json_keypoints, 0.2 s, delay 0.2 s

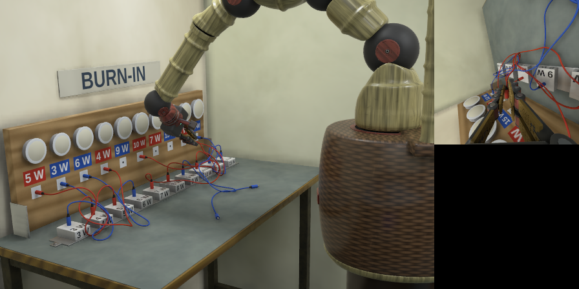R 635 -411 943, -19 -80 -57, 31 50 -81, 10. Base. Camera 238 1284 1309, 17 -96 -22, -98 -17 -3
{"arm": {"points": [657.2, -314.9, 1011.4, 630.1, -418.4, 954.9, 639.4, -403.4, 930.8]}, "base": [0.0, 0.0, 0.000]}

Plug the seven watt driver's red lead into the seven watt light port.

{"arm": {"points": [733.3, -300.4, 943.2, 713.0, -414.4, 910.0, 715.7, -407.7, 891.4]}, "base": [0.1, 0.0, 0.000]}
